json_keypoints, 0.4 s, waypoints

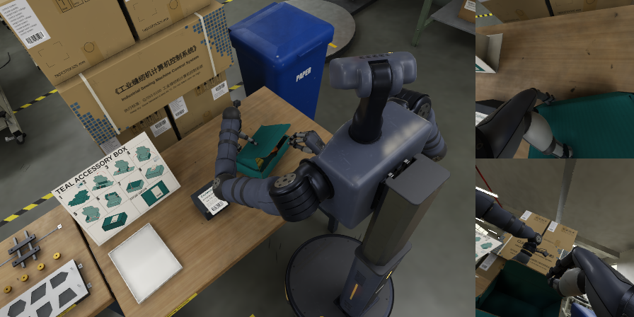R 386 -52 989, 86 36 -37, 38 4 92, 0, tips 15 42 124, 24 50 126, 6 50 125, -10 41 60, -22 40 55. L 556 61 900, -42 -40 -81, -60 -55 58, 95, tips 16 7 123, 24 -102 126, 6 -104 125, -10 -40 66, -21 -39 59. Base. Camera -263 525 2047, 55 -28 -79, -60 -79 -14
{"right": {"points": [283.0, -96.0, 1033.1, 381.8, -52.8, 979.4, 389.5, -52.1, 997.9], "thumb": [15.0, 41.6, 124.1], "index": [23.8, 50.0, 125.5], "middle": [6.0, 49.9, 125.3], "ring": [-9.7, 41.4, 60.2], "little": [-21.6, 40.2, 54.8]}, "left": {"points": [606.9, 109.2, 997.2, 521.9, 29.4, 933.1, 590.8, 92.7, 866.1], "thumb": [16.2, 7.1, 123.4], "index": [23.8, -102.2, 125.5], "middle": [6.4, -103.7, 125.5], "ring": [-9.9, -40.2, 66.0], "little": [-21.4, -38.7, 59.1]}, "base": [0.0, 0.0, 0.000]}

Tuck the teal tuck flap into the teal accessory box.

{"right": {"points": [275.5, -31.0, 1016.1, 380.1, 14.6, 977.6, 384.7, 16.0, 997.0], "thumb": [15.0, 44.0, 122.4], "index": [23.1, 48.1, 124.5], "middle": [5.5, 49.0, 123.8], "ring": [-9.8, 42.0, 59.4], "little": [-20.4, 40.3, 54.3]}, "left": {"points": [606.5, 109.2, 996.1, 522.1, 30.2, 931.3, 589.9, 92.2, 865.6], "thumb": [16.3, 4.5, 123.9], "index": [23.8, -104.0, 125.5], "middle": [6.5, -104.3, 125.3], "ring": [-10.0, -40.3, 65.9], "little": [-20.8, -38.9, 58.7]}}
